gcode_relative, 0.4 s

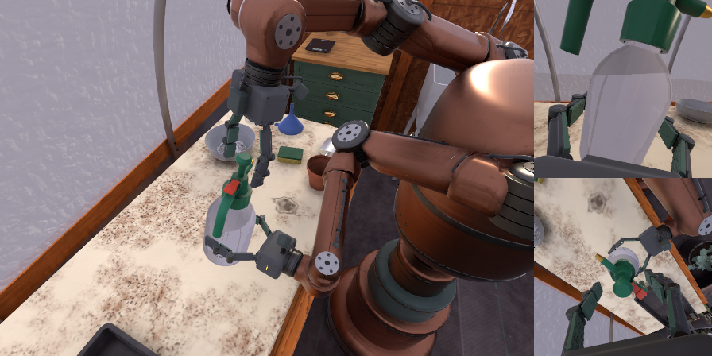R 551 304 349, 18 19 -97, -86 50 -6, 92. L 602 341 150, 99 -13 6, -11 -97 -21, 117. Camera 341 664 737, 28 -64 -72, -92 -39 -1

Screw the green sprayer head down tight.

T1 G91 G1 X3.0 Y3.7 Z-18.3 A-6.7 B-4.3 C30.8 S92.0
T2 G91 G1 X0.0 Y0.0 Z0.0 A0.0 B0.0 C0.0 S107.3
